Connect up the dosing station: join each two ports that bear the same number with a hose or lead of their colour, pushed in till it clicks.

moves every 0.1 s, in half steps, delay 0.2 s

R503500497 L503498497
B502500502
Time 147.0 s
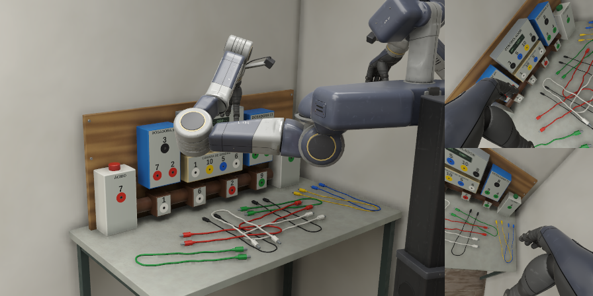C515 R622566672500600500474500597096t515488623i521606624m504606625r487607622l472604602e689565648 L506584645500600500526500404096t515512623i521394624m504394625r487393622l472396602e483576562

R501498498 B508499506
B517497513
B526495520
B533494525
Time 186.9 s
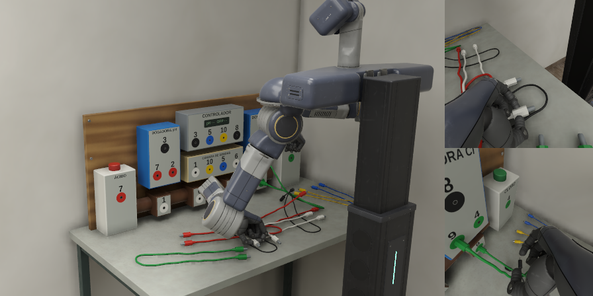C515 R559641752462592513566516574013t517527606i517567608m506543574r490540566l479539559e635596740 L528693655518592464411500454001t517465606i518441608m506456567r490460559l479460554e501642589

L498438506499486502500
L495450512496474505500
L490466518495460506500m500499498r500499499l500499499
L489480522495450506500e520506480
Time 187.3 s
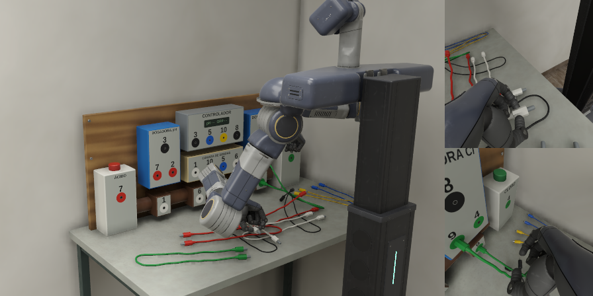C515 R559641752462592513566516574013t517527606i517567608m506543574r490540566l479539559e635596740 L528680657520592465415499447001t518465606i518441608m506456564r490459557l478459552e500641588

L488490524494444508500e524510481
L486494525492444506500t504473479r499499499
L487494528492444506500
L487494528490442505500
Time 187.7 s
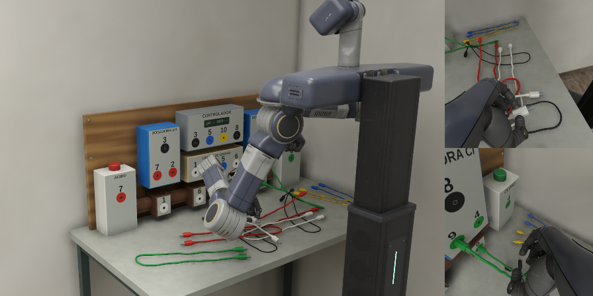C515 R559641752462592513566516574013t517527606i517567608m506543574r490540566l479539559e635596740 L525676662528591470441491419002t518465606i518441608m506455562r490458556l478458551e505643584

L486494525492442503500
L486492525490442502500
L486492525490442502500
L486494525490442502500
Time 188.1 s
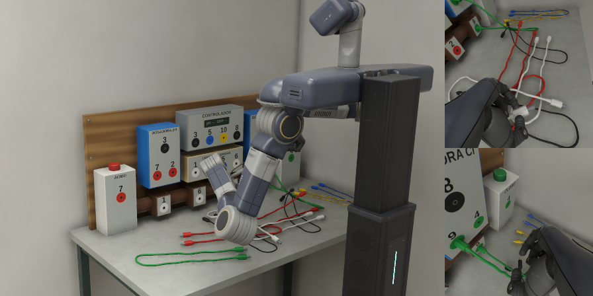C515 R559641752462592513566516574013t517527606i517567608m506543574r490540566l479539559e635596740 L522675669537590478481484403002t518465606i518441608m506455562r490458556l478458551e513646583

L488494526490444499500
L488494526490444497500
L486494525490442497500
L485494524490442497500
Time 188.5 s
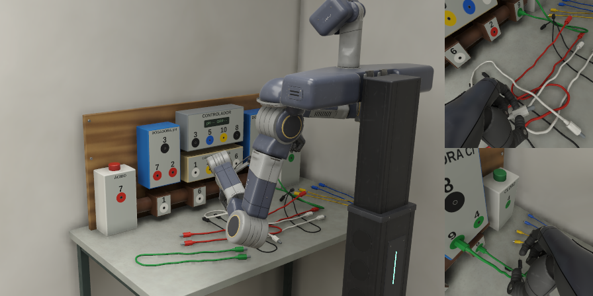C515 R559641752462592513566516574013t517527606i517567608m506543574r490540566l479539559e635596740 L519673675545589488523476406002t518465606i518441608m506455562r490458556l478458551e520650586

L486496525491444495500
L484500528491444492500
L481504528488444490500
L478506531489444488500
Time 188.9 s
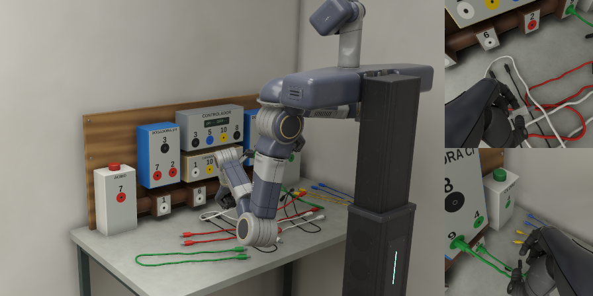C515 R559641752462592513566516574013t517527606i517567608m506543574r490540566l479539559e635596740 L516672682550587502559468426002t518464606i518441608m506455562r490458556l478458551e526652593

L474508533490444487500
L476510532493444484500e452488525
L477510533494444482500
L478508531496444483500
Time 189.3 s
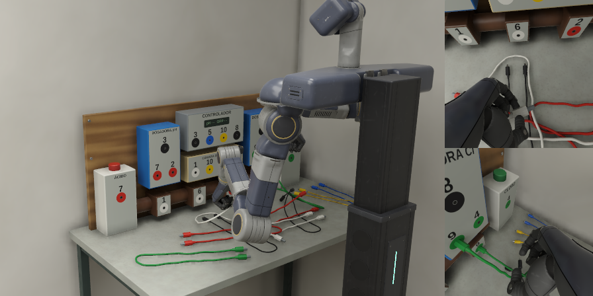C515 R559641752462592513566516574013t517527606i517567608m506543574r490540566l479539559e635596740 L511674690554582517580456459002t518464606i518441608m506455562r490458556l478458551e517651599

L478508531496444483500
L478510531499444483500
L478510531503444481500
L478510531503444481500
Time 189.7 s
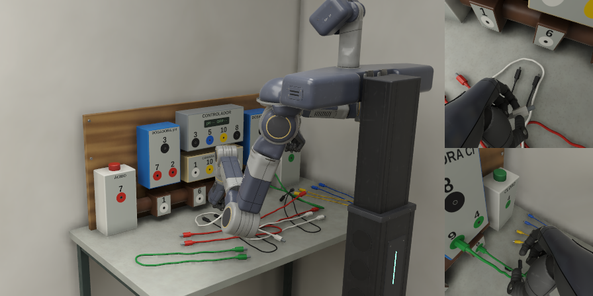C515 R559641752462592513566516574013t517527606i517567608m506543574r490540566l479539559e635596740 L506676698553576537583444496002t518464606i518441608m506455562r490458556l478458551e513649605

L478510531504444483500e489494522
L478510531506446484500e490494521
L478510531507448485500e493494520
L474510536508458488500
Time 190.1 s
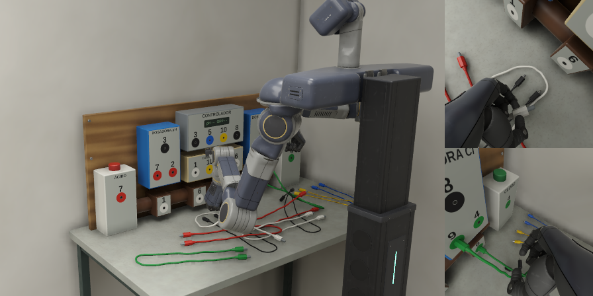C515 R559641752462592513566516574013t517527606i517567608m506543574r490540566l479539559e635596740 L501678706542568560569433527002t518464606i518441608m506455562r490458556l478458551e511648610

L471512541506470492500
L469514542504482495500
L466514542
L471510533
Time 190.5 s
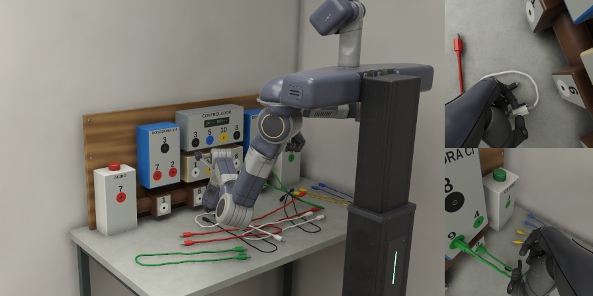C515 R559641752462592513566516574013t517527606i517567608m506543574r490540566l479539559e635596740 L495681716529562573554427541002t518464606i518441608m506455562r490458556l478458551e508646616

L480506520
L489504509
hold
L501498498
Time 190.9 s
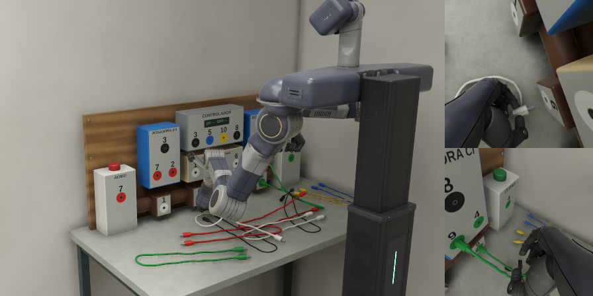C515 R559641752462592513566516574013t517527606i517567608m506543574r490540566l479539559e635596740 L489683723528562573553426542002t518464606i518441608m506455562r490458556l478458551e505643621

hold
hold
L496498502500496494500
L489496509499492489500
L490496512498492490500
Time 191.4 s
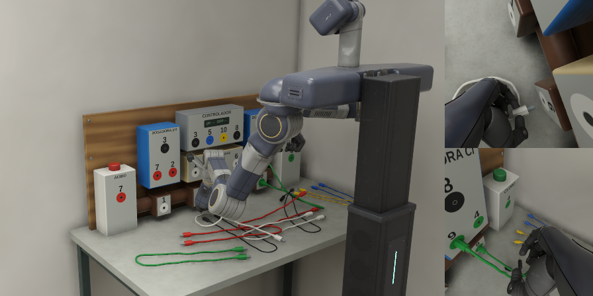C515 R559641752462592513566516574013t517527606i517567608m506543574r490540566l479539559e635596740 L489683723528562573553426542002t518464606i518441608m506455562r490458556l478458551e504643621

L492498509
L493498505
L496498502
L496498502
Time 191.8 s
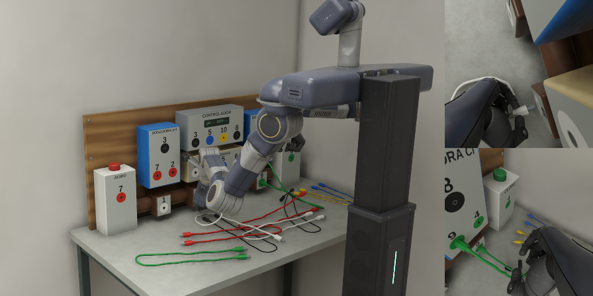C515 R559641752462592513566516574013t517527606i517567608m506543574r490540566l479539559e635596740 L487683726528561574547424545002t518464606i518441608m506455562r490458556l478458551e502641625

L497498503
L496498505
L494498508
L492498506
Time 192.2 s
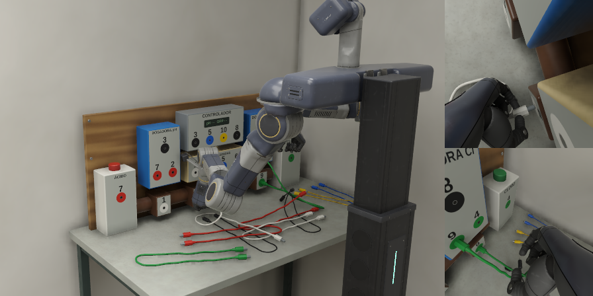C515 R559641752462592513566516574013t517527606i517567608m506543574r490540566l479539559e635596740 L486683727528561574547424545002t518464606i518441608m506455562r490458556l478458551e502640626

L494498508
L494498508
hold
hold
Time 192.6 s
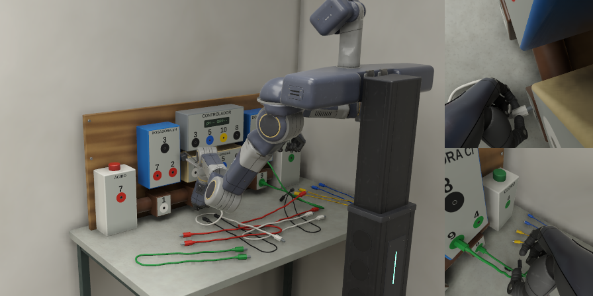C515 R559641751462592513566516574013t517527606i517567608m506543574r490540566l479539559e635596740 L485683728528561574547424545001t517464606i518440608m506455562r490458556l478458551e501639627

L500498497
L506498490e498504490
L513498485
L517498480
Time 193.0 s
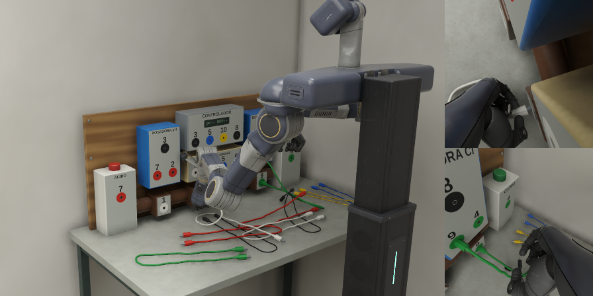C515 R559641752462592513566516574013t517527606i517567608m506543574r490540566l479539559e635596740 L485683727528561574547424545002t517464606i518441608m506455562r490458556l478458551e501640626

L517498477
L514498480
L509500487
hold
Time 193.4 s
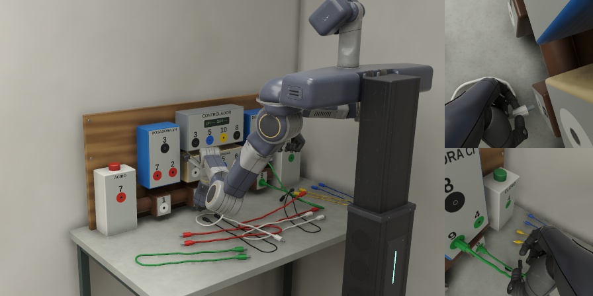C515 R559641752462592513566516574013t517527606i517567608m506543574r490540566l479539559e635596740 L488683724528561574547424545002t518464606i518441608m506455562r490458556l478458551e503642622

hold
hold
L494500508495506493500
L487500515491510489500
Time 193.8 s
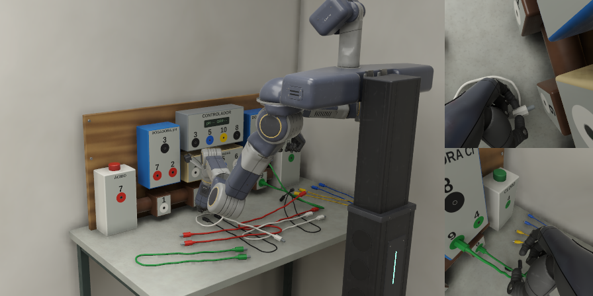C515 R559641752462592513566516574013t517527606i517567608m506543574r490540566l479539559e635596740 L489683723528561574547424545002t518464606i518441608m506455562r490458556l478458551e504643622

L487498512494508492500
L494498508
L496496505
L496498502
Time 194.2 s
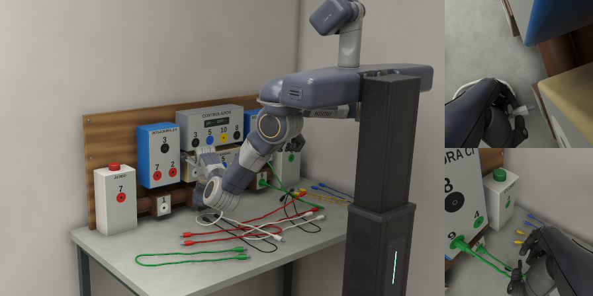C515 R559641752462592513566516574013t517527606i517567608m506543574r490540566l479539559e635596740 L487683725535563569545424546002t518464606i518441608m506455562r490458556l478458551e500639627

L496498502
L496498505
L495498506
L494498508
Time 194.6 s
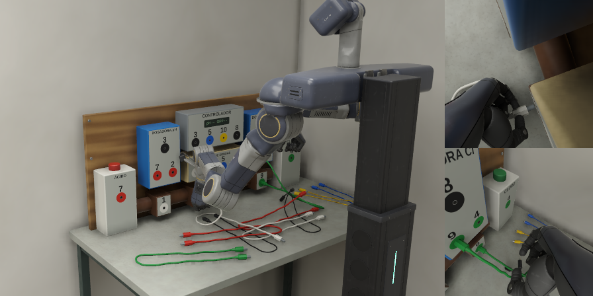C515 R559641752462592513566516574013t517527606i517567608m506543574r490540566l479539559e635596740 L486683726535563570545423546002t518464606i518441608m506455562r490458556l478458551e500638628

L491498511
L490498512
L490498512
hold
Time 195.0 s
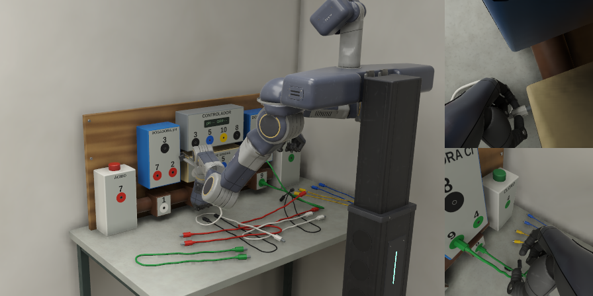C515 R559641751462592513566516574013t517527606i517567608m506543574r490540566l479539559e635596740 L486683727535563569545424547001t516464605i518440608m506455562r490458556l478458551e499637629

hold
L497496503
L504496495
L509498489
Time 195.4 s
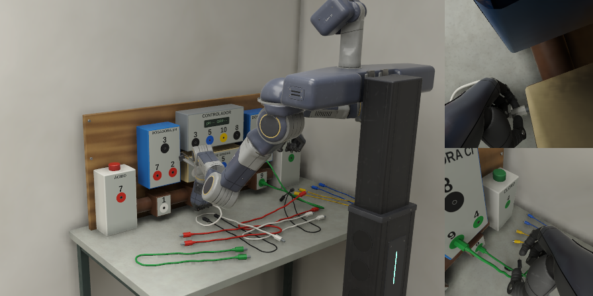C515 R559641751462592513566516574013t517527606i517567608m506543574r490540566l479539559e635596740 L486683727535563569545424547001t515463605i518440608m506455562r490458556l478458551e499637629

L514498483
L517498477
L517498477e501508483
L509498487
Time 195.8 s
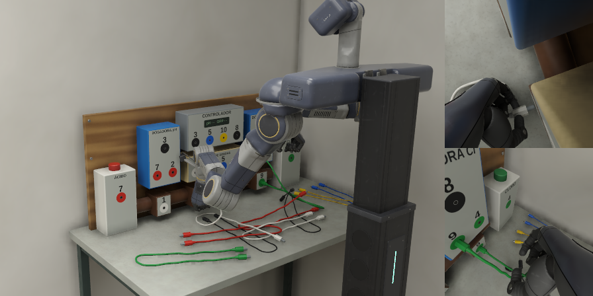C515 R559641752462592513566517574013t517527606i517567608m506543574r490540566l479539559e635596740 L487683725535563570545424546001t517464605i518440608m506455562r490458556l478458551e501640626

hold
hold
hold
R501482493500498503500
